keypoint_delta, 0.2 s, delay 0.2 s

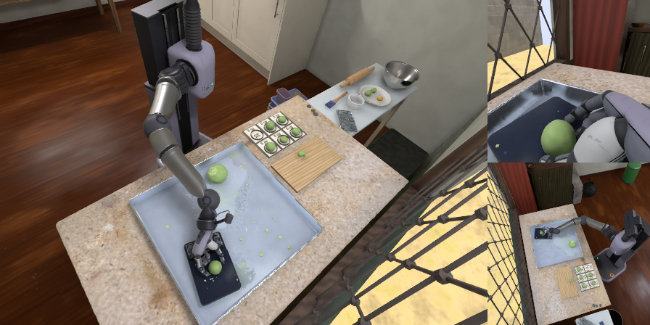R -8 810 187, 53 65 -55, -72 0 -69, 31, tips 12 9 105, 12 69 105, 5 37 63, -8 34 55. Base. Camera 863, 8 81 58, 99 -10 0

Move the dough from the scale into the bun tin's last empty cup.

R501503498492499491509499507t500508500i500491500m500500500r500500500
